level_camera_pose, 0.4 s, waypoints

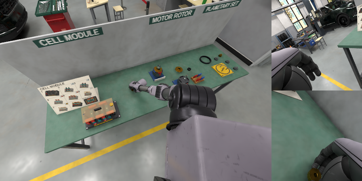R -33 964 591, 1 100 0, -78 0 62, 20, tips 14 30 123, 22 66 125, 5 65 125, -11 40 59, -27 37 54. L -121 730 -325, -27 94 19, 95 29 -9, 42, tips 15 -18 124, 23 -75 125, 5 -75 125, -13 -76 122, -34 -76 109. Base. Camera 1787, 0 86 52, 100 0 0
R492741398501600500422500562020t500500500i500500500m500500500r500500500l500500500 L470682169473594519595529491042t500500500i500500500m500500500r500500500l500500500 B500500500

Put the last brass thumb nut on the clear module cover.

R492734398500600500422500562005t504527489i499484495m500487495r500501497l500501498 Lm500501500
